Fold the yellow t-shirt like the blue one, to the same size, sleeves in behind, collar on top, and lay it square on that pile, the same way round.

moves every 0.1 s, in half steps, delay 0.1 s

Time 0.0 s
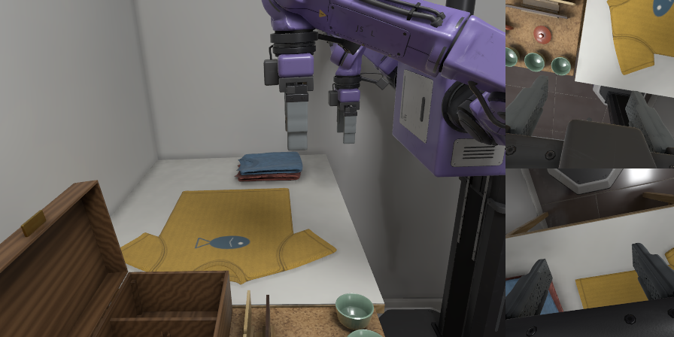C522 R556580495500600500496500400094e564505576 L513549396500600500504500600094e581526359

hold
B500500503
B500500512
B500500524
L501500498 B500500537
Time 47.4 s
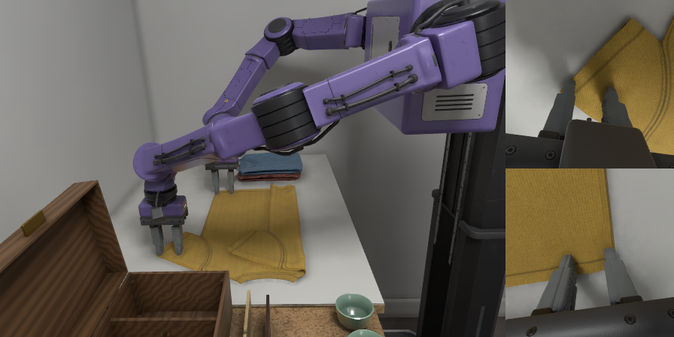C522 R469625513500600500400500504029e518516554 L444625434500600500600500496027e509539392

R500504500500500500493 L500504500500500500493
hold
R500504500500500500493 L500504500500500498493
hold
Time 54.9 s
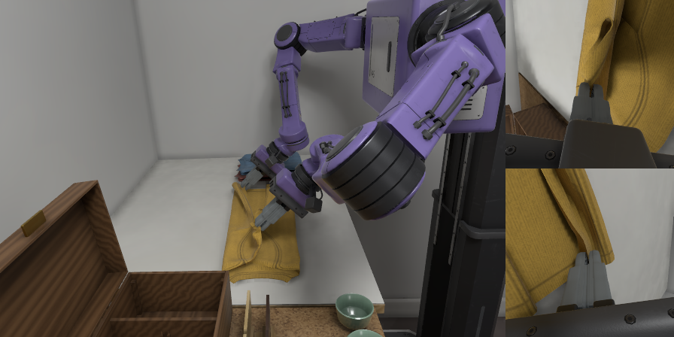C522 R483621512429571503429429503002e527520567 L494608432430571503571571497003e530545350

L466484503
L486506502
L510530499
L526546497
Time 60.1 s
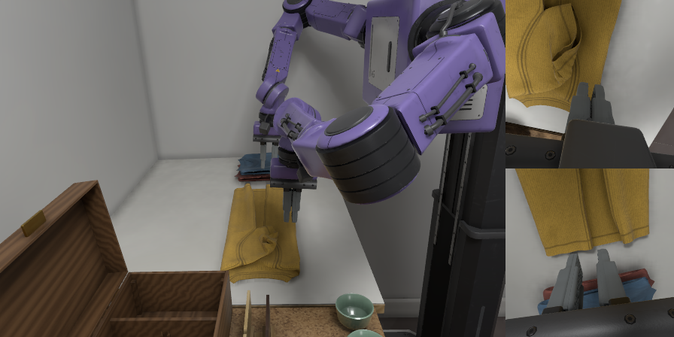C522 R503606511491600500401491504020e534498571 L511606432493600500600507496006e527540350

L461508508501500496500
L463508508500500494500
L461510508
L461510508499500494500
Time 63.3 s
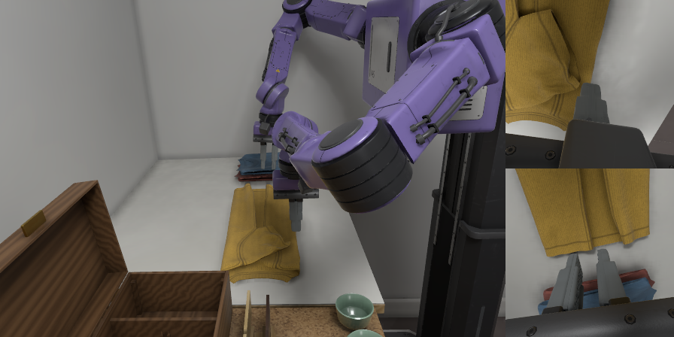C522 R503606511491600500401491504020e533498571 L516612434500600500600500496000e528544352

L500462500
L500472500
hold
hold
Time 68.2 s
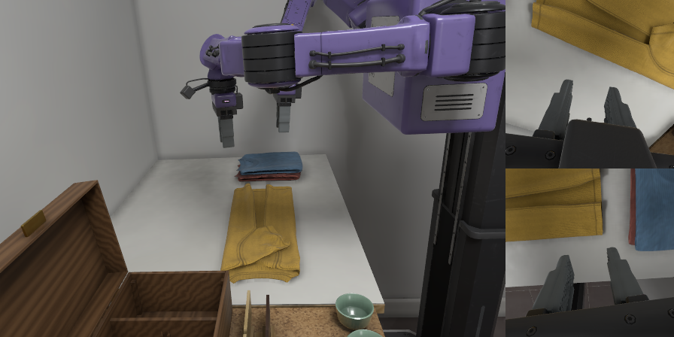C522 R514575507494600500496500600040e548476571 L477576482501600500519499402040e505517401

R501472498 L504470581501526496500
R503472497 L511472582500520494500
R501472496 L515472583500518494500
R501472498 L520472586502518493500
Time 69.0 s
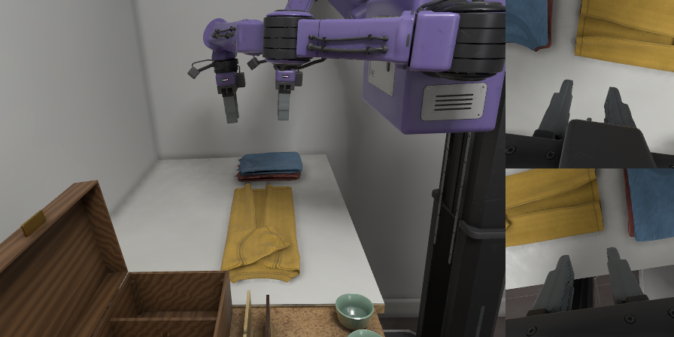C522 R515567506493600500504500600040e553475572 L481567507507600499497500400040e514512431

hold
hold
hold
R500500502
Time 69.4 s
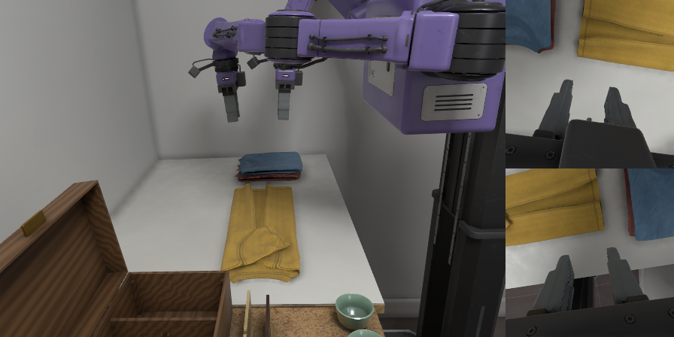C522 R515567506493600500504500600040e553475573 L481567508507600500496500400040e515512433

R500506502e501504498 L500506500e500510502
R500516500e501514498 L500516500e500520502
R500530498e501528498 L500530498e500534502
R500544500e500544498 L500544498e500546502
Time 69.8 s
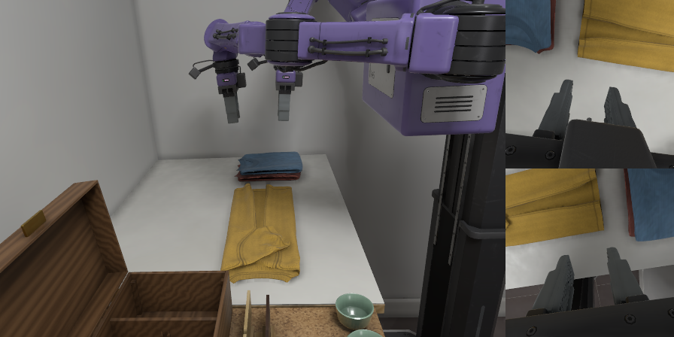C522 R515568506493600500504500600040e553475572 L481569508507600500496500400040e515513433

R500558500e496552499 L500558500e500556502
R500566500e493556498 L500566500e500560502
R500566500e493558498 L500566500e500560502
R500560500e498556499 L500560500e500558500
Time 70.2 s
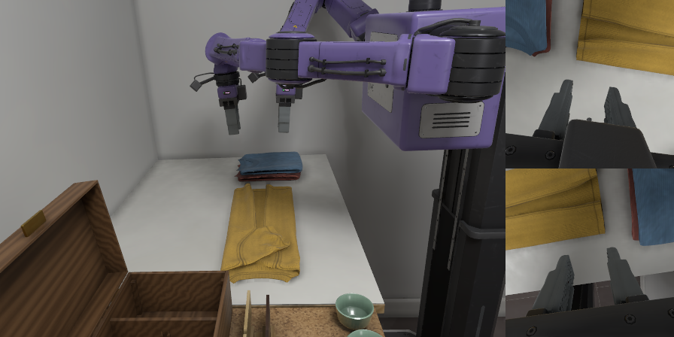C522 R515577506493600500504500600040e553482572 L481578508507600500496500400040e515521433

R500556500e500556500 L500556500e500556500
R500556500e500556500 L500556500e500556500
R500554500e502556500 L500554500e500554500
R500556500e502558500 L500556500e500556500
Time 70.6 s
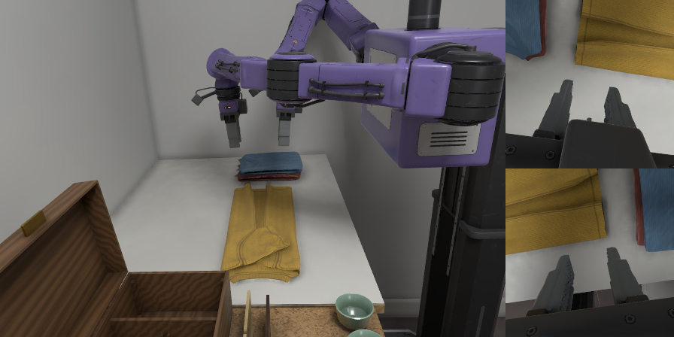C522 R515587506493600500504500600040e552491572 L481587508507600500496500400040e515530433

R500556500e502558500 L500556500e500558500
R500556500e500558500 L500556500e500558500
R502556500e500556500 L502556500e500556500
R500554498e500556500 L502554500e500556500
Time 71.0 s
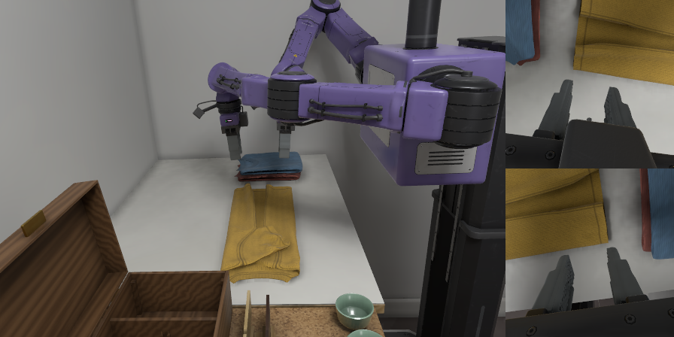C522 R514596506493600500504500600040e552500572 L480596508507600500496500400040e515539433

R500556498e500558500 L501556498e500556500
R500558500e500560500 L500558498e500558500
R500560500e500558500 L500558498e500558502
R502558500e500558500 L500556500e500558502
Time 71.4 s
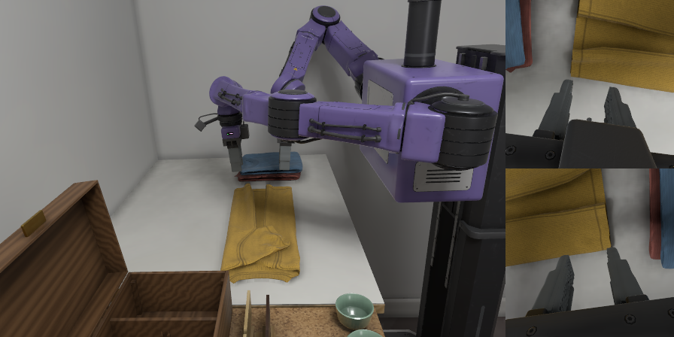C522 R514605506493600500504500600040e552509572 L481605508507600500496500400040e515548433

R502550500e504556501 L500550500e500554502
R500538500e507550502 L500538500e500546502
R500522500e507534502 L500524500
hold
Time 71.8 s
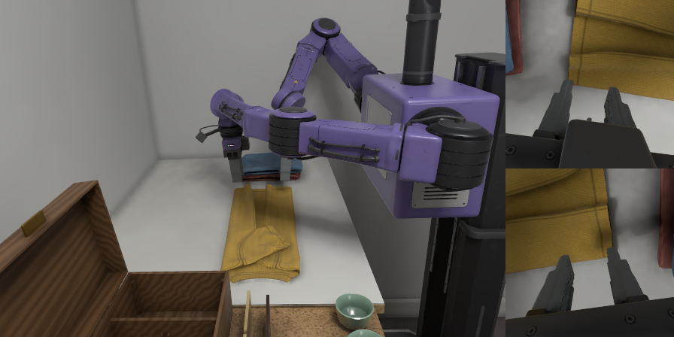C522 R515612506493600500504500600040e553518572 L481612508507600500496500400040e515557433

R500504500
hold
hold
R500512500 L500512498
R500522498 L500522498
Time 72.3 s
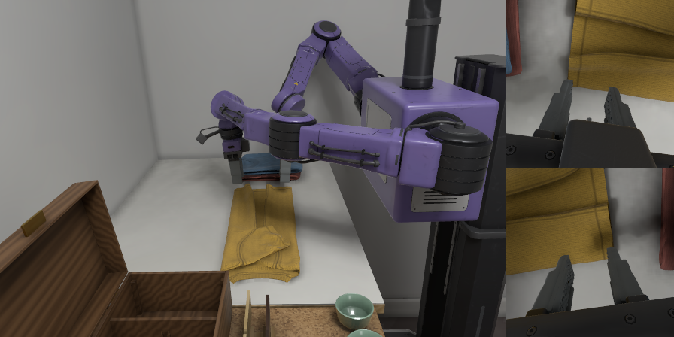C522 R515613506493600500504500600040e553520572 L481613508507600500496500400040e515559433

R500532498 L499532496
R500538498 L499538496
R500542498500502500500 L500540498
R500542500 L500540498
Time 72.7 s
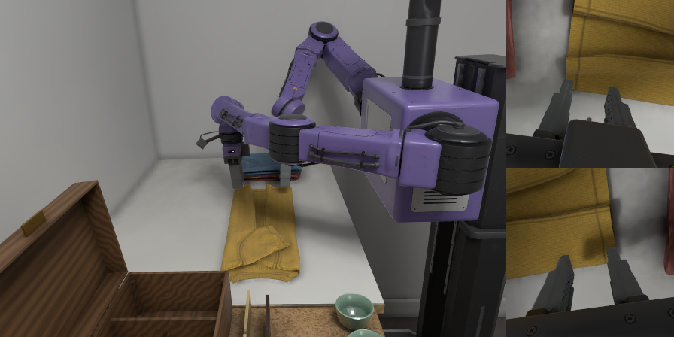C522 R514617506493600500504500600040e551521571 L480617507507600500496500400040e514561432

R500540500 L500540500
R500534500 L500536500
R500524500 L500524500
L500514500
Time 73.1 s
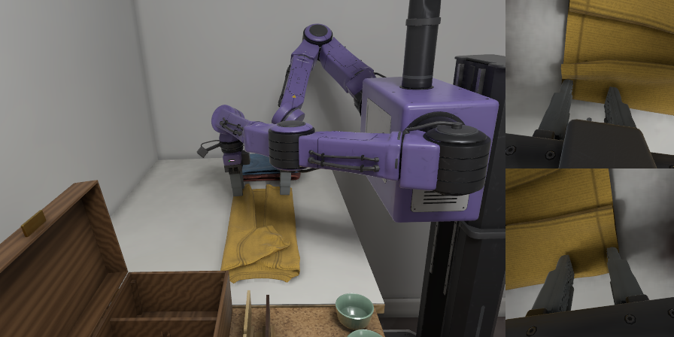C522 R514624506493600500505500600040e546523570 L480624507507600500496500400040e514564432

hold
hold
hold
hold
R500506500500500500493 L500504500498500499493
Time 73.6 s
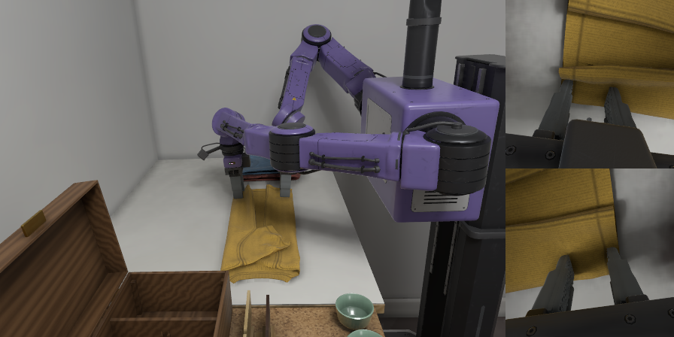C522 R514625506493600500505500600040e546523570 L480625507507600500496500400040e514565432

L500506500
R500506500500500498493
L498506500500500500493
R500506500500500498493
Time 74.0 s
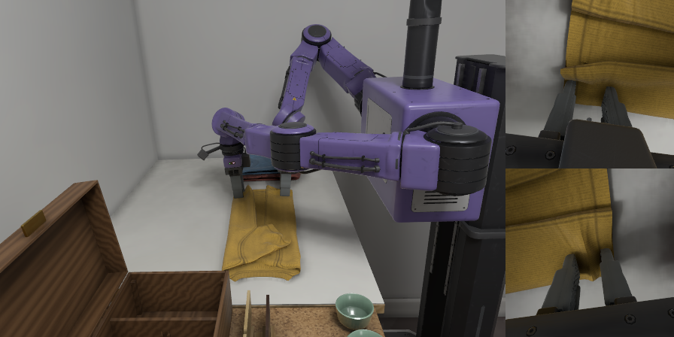C522 R514625506493600500505500600027e546523569 L481625507507600499496500400027e515565433

L498506499500500500493
R500508500500500500493
L498506499500500500493
R499508502500500500494
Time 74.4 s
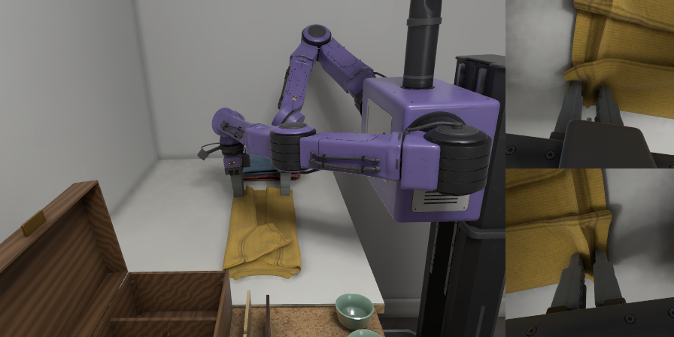C522 R514625506493600500505500600015e546523569 L481625507507600500496500400020e515565433

L498506499500500500495
R499506502500500500497
L500506500498500500497
R500508502500500500497
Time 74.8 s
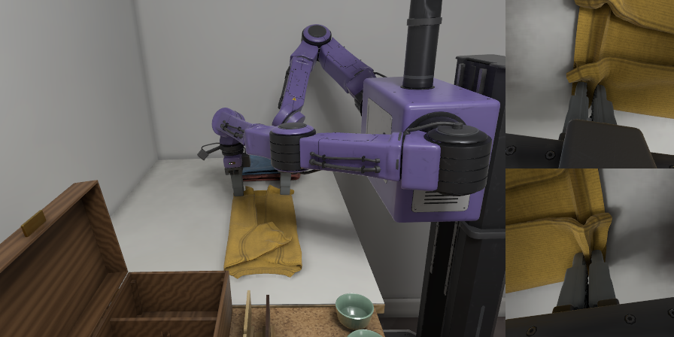C522 R514625506493600500505500600007e546523570 L480625507507600500496500400007e515565433

hold
hold
L498506500500500498497
L498506500500500498504
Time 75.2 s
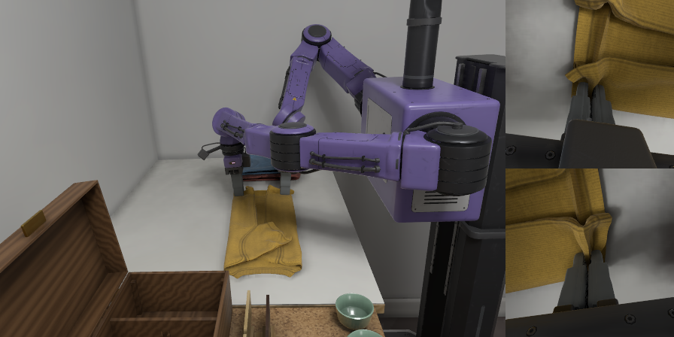C522 R514625506492600500505500600006e546523570 L481625507507600500496500400007e515565433

L498506500500500500504
hold
hold
hold
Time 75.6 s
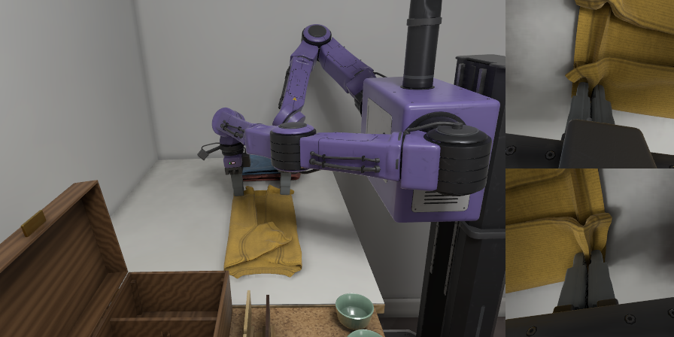C522 R514625506492600501505500600006e546523569 L481625507507600500496500400006e515565433

hold
Re496528517
Re496556534
Re497578546
R500508502500500498500e500588548
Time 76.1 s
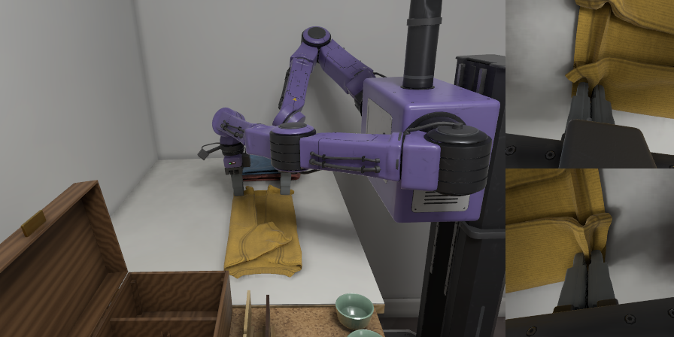C522 R514625506492600501504500600006e546526571 L481625507507600500496500400006e515565433

Re501590543
Re501588537
Re504584532
Re505580526
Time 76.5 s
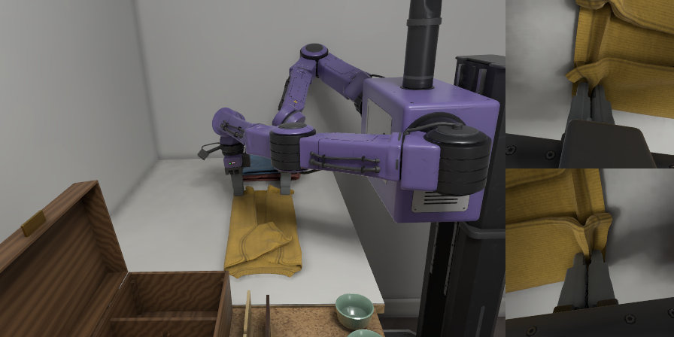C522 R514625506493600501504500600006e546539578 L481625507507600500496500400006e515565433

Re505576521
R499500502500500500500 L499502502
hold
hold
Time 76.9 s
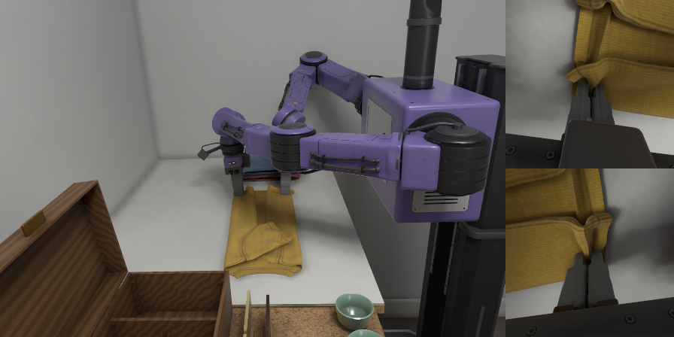C522 R514624505493600501504499600006e546543580 L481625507507600500496500400006e515565433

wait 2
R499488496 L499486496
R498472492 L498472490502500500500
R498460486 L498458484
R499456482502500500500 L499454480
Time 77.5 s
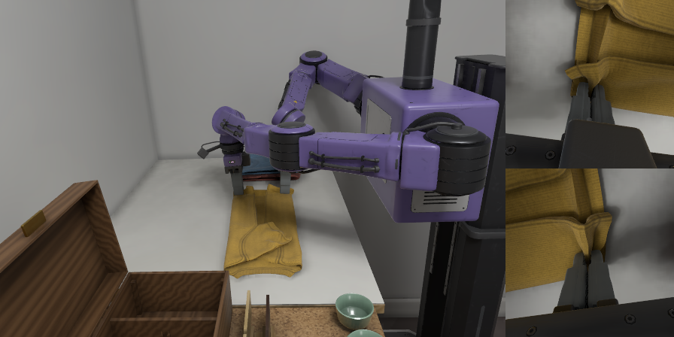C522 R514622505493600501504499600006e546542580 L480622507507600500496500400006e513563431

R498454478 L498452476502500500500
R498456476 L500454475
R499456473502498500500 L499456473504500499500
R499456471504498499500 L498456469504500499500
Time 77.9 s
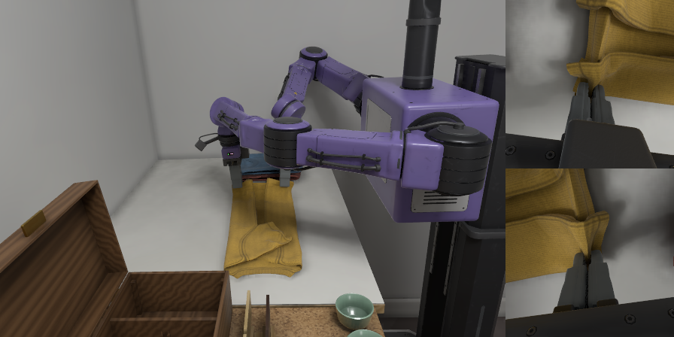C522 R514616502493600502504499600006e544539578 L480616504507600501496501400006e511560427

R500456467 L499456465504500499500
R500456461506500499500 L500454461504500499500
R501454456 L499454457506500499500
R500456452506500499500 L500456452
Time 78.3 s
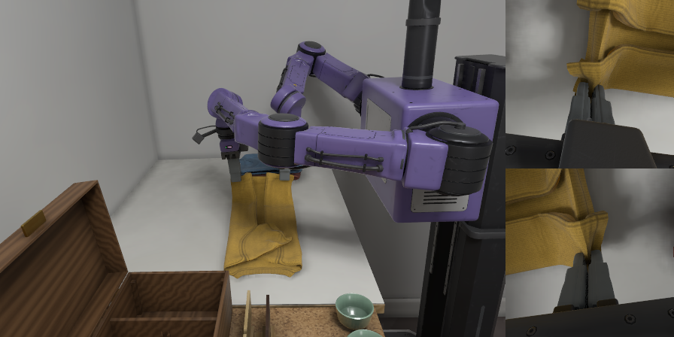C522 R514609497493600504504496600006e541534573 L480609498507600503496504400006e509557419

R499458449 L501458448506500500500
R501460446506498499500 L500460444
R500464444506498500500 L500466442506500500500
R502468442506498500500 L499468440506498499500
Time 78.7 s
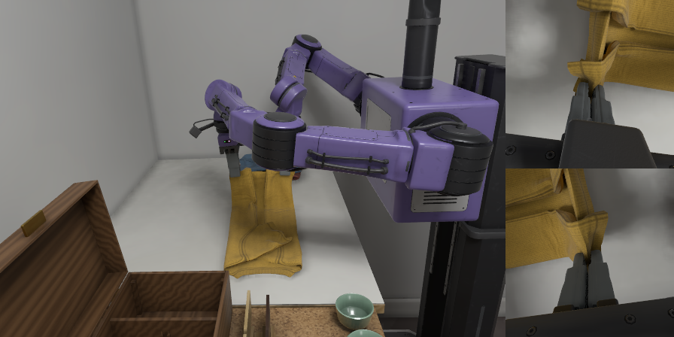C522 R514602490494600507504493600006e536529565 L480602491507600506496507400006e506554409

R499474438506498500500 L501472438508498498500
R500476436506500500500 L500474434508500498500
R499478432508500500500 L499478432508500500500
R500480434508500500500 L499480432508500500500
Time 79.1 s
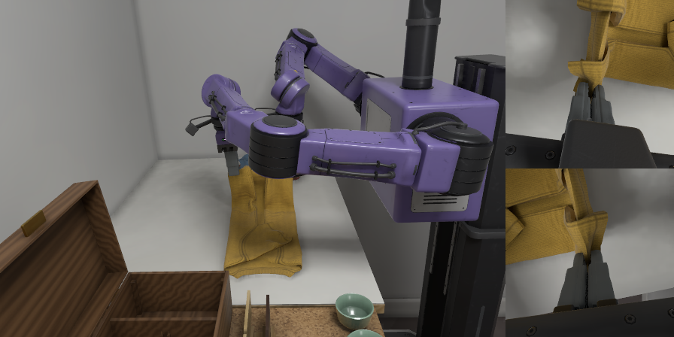C522 R514597480493599511503490599006e531524555 L480597481507599510497511401006e505553397

R502486450 L502486450
R501492471 L501492471
hold
hold
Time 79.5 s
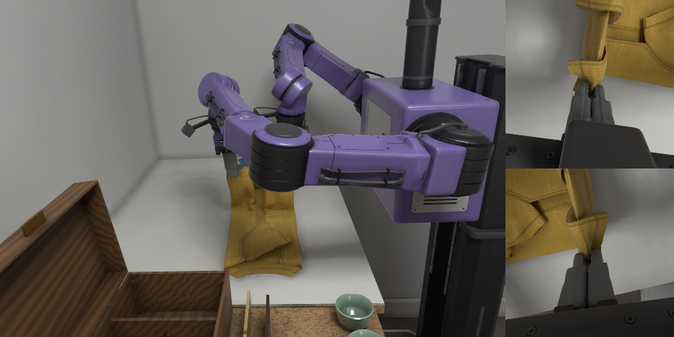C522 R514595471493599515503486599006e527521545 L480595472507599514497515401006e506553387

hold
hold
hold
hold
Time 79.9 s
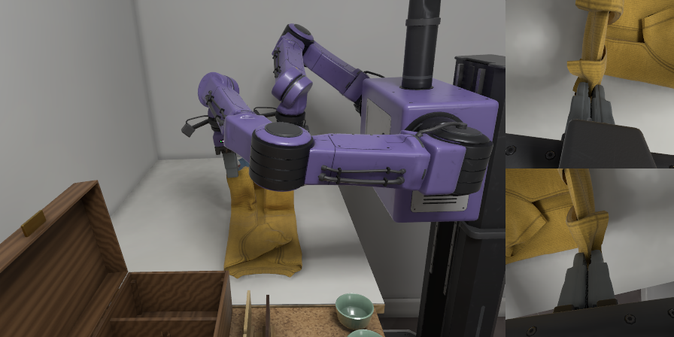C522 R514594471493599514503486599006e527521545 L480595472507599514497514401006e506553387

Re489518505
Re476544510
Re463570516
Re459584517
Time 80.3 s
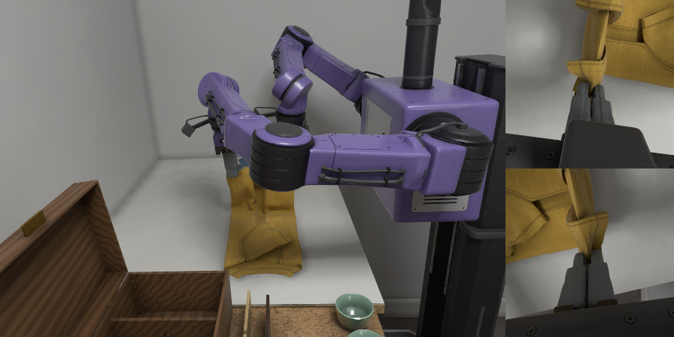C522 R514594471493599514503486599006e526523545 L480595472507599514497514401006e506553387

Re459590510
Re464588505
Re468590502
R499500490502500500500e471570485 L501498489502500500500
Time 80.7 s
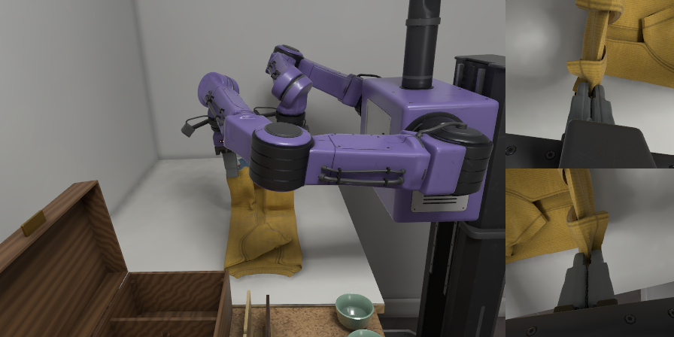C522 R514594471493599514503486599006e518540547 L480595472507599514497514401006e506553387

R500496469504500499500e473538459 L500496469504500499500
R499496449508498498500e473510435 L499494449506500499500
R502498434508498500500 L500498434508498500500
R501506430508498500500 L501504430508498500500
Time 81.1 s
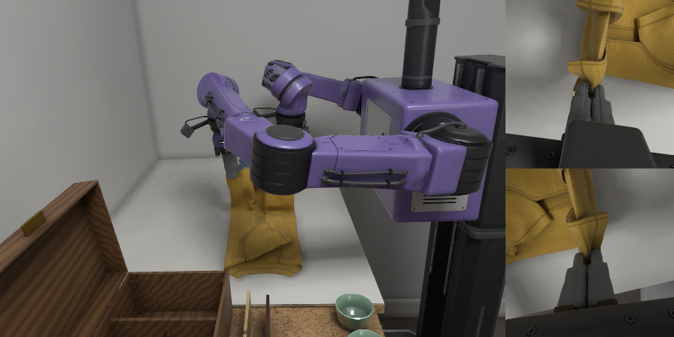C522 R514594468494599516503485599006e515545543 L480594469507599516497516401006e507554383

R501514432508500500500 L501516430508498500500
R500522436508500500500 L500522434508500500500
R501530438508500500500 L500530436508500498500
R501534438508498500500 L500534436508500498500
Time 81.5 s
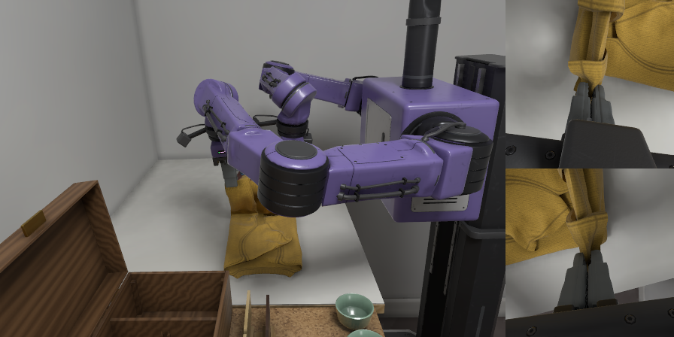C522 R514596457494598520502480598006e512544530 L480596458507598520498520402006e510557371

R499536440508498500500 L499536438508500498500
R500536444508498500500 L500536442508500500500
R499536447e500508451 L499536447506500500500e530532447
R500536451506500500500e501518440 L500536451506500500500
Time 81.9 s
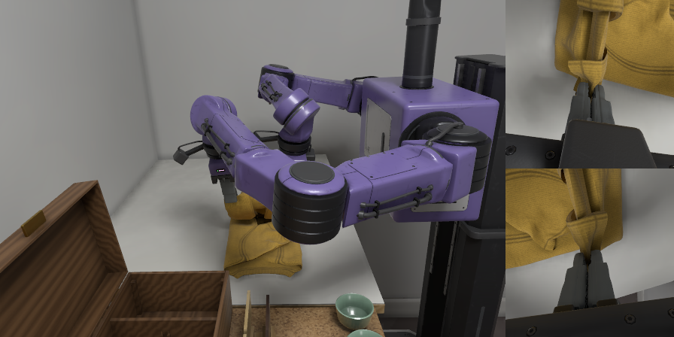C522 R514601447494597525501475597006e511545517 L480601448508597525498525403006e514561361

R500538452 L500538452
R501538454506500500500 L499538455504498499500
R499538457 L499538457504500501500
R499536457504498501500 L499538457506500500500
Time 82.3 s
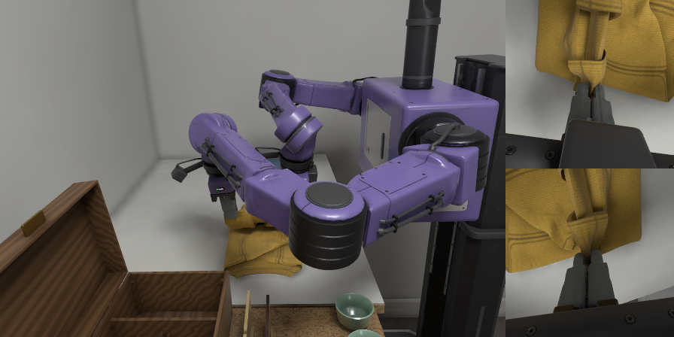C522 R514607440494596528501472596006e511548508 L480607440507596527498528404006e519565354

R500536459 L500536459
R500534459 L500534459504500499500
R500534459502500500500 L498532459
R500532461 L500532459
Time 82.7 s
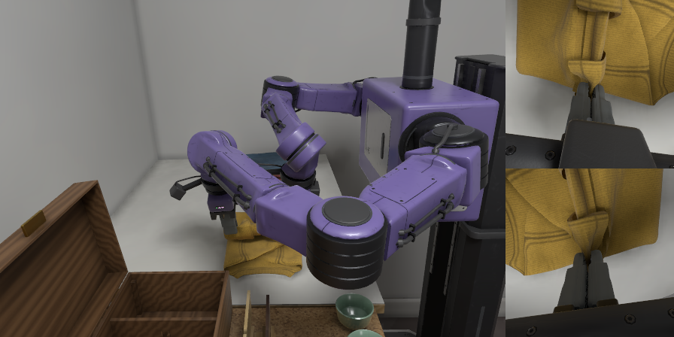C522 R514613433494595530501470595006e513551500 L480613433507595530498530405006e524568348

R500532461 L500532459
R499526465 L499526465
L500516477
R499508488 L499508488
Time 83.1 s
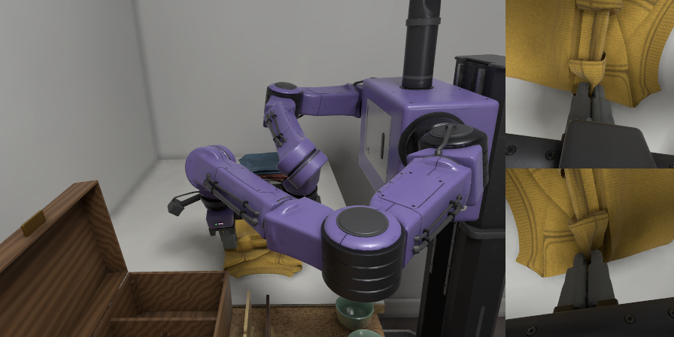C522 R514618427494595531501469595006e515554493 L480618427508595531499531405006e528569344

hold
hold
hold
hold
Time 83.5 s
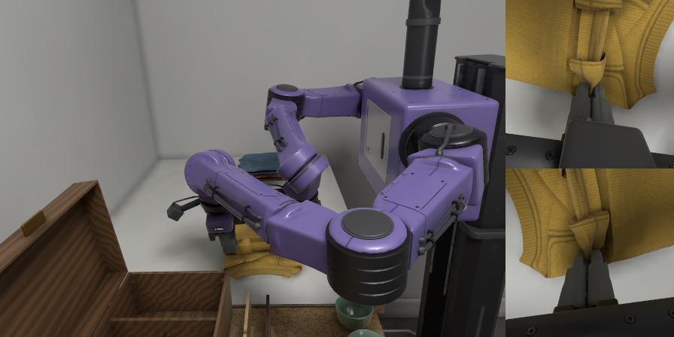C522 R514619425494595531501469595006e515555492 L480619425508595531499531405006e528570344

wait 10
R500500502500500500516 L500500500500500500516
hold
hold
R500500500
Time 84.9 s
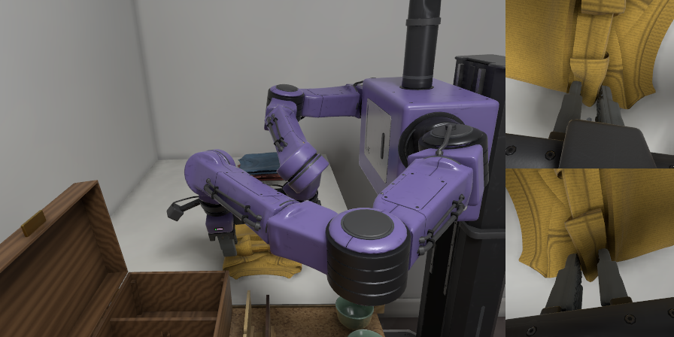C522 R514619425494595531501469595022e515555492 L480619425508595531499531405022e528570344

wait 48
R500500498498500500500 L500500498498500500500
R499500488494500501500 L499500488492500502500
R500502475488502501500 L498502478488500501500
R499504465482502501500 L500504467482500501500
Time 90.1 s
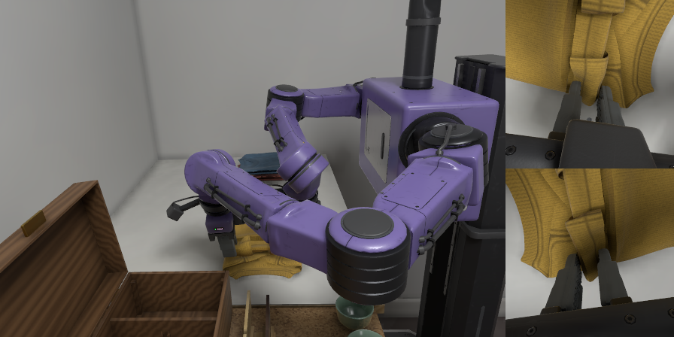C522 R514619424493596528501472596022e515556492 L479619424507596528498528404022e528569344

R498504459477502500500 L498504461479500499500
R497504455475502500500 L497502457475502500500
R498502453473500501500 L496502453473502501500
R497502449469500502500 L498502451469502502500
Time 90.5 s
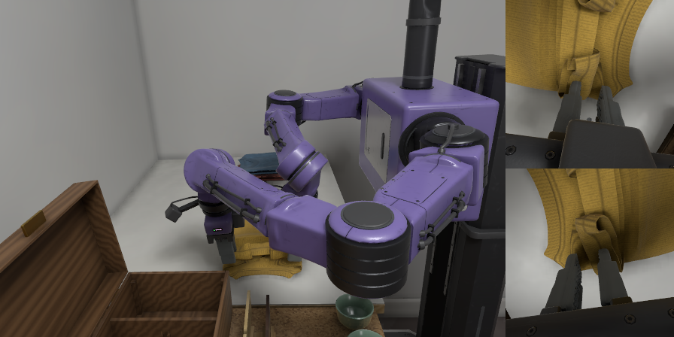C522 R513620417494599516502484599022e515560492 L479620418507598516498516401022e528566344

R499500449469500502500 L498498451471502501500
R499492455476502502500 L500492459475502500500
R498482468482502501500 L498482469482502501500
R499472482 L500472484
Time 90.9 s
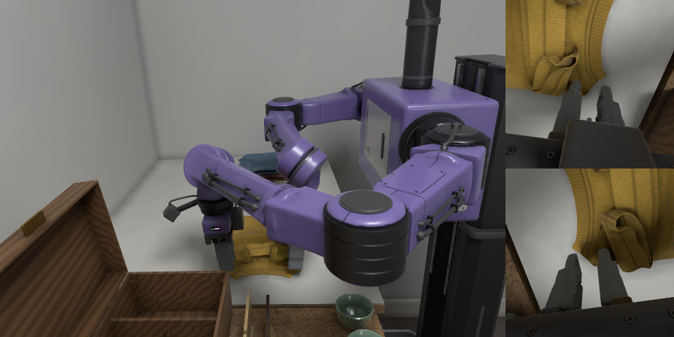C522 R513619410493600502503498600022e514563492 L479619411507600502497502400022e527562344

R501468496 L501468496
R502468508 L502468510
R501472518 L501472518
R501476529 L501476529
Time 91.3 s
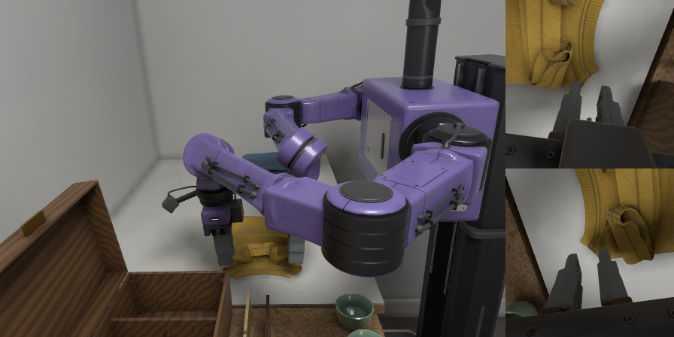C522 R513614409493600500503500600022e514562493 L479615410507600500496500400022e527560344

R500482531 L502482531
R502488524 L502488524
hold
hold
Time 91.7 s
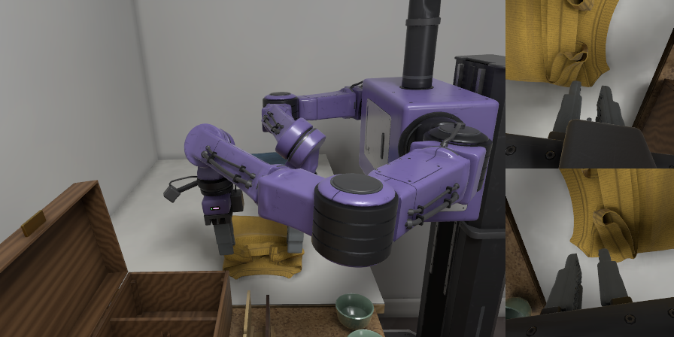C522 R513612414493600500503501600022e513560497 L479612415507600500496500400022e525559347

hold
R501498512500500502493 L501498512500500500493e492510508
R500496525 L502496524e486508516
R500496533500500502494 L505496534500500498494
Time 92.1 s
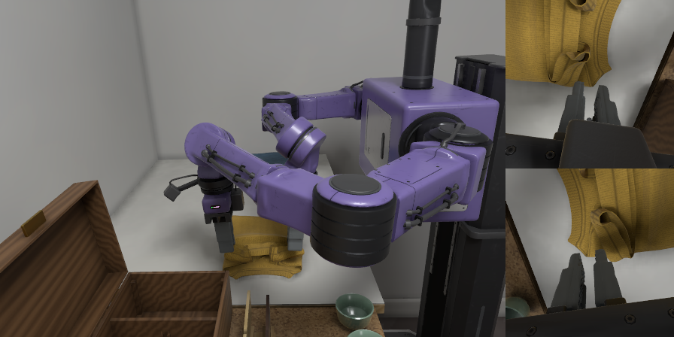C522 R513611415493600500503500600015e512560498 L479611416507600500496500400015e524559347

R499496537 L506496538
R499498537500500502497 L506498538500500498497
R502498539 L506498538
R502498539500500502497 L506498538501500498497
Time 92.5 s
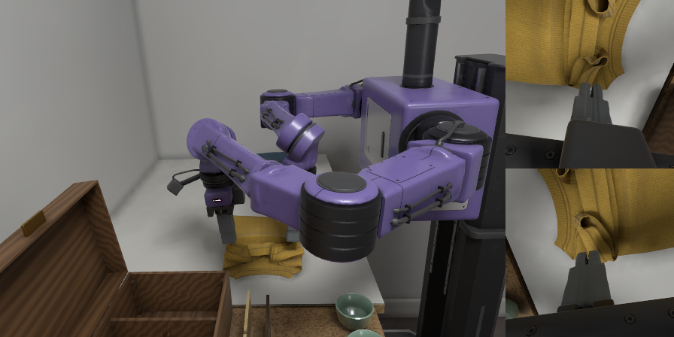C522 R513611420492600500503500600002e511560503 L480611421508600499497500400002e521560351

R502498539 L504498540
R502498539 L504498540500500498500
R500500541500500502500 L504500540500500498500
R501504545 L503504545
